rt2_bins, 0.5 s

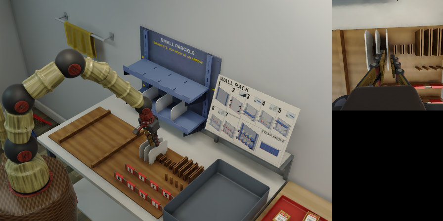R 636 76 141, 23 10 -97, 41 -91 0, 14. Camera 93 -1260 1425, 33 73 -60, 91 -41 1

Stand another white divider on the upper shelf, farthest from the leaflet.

0 128 127 104 128 128 128 228
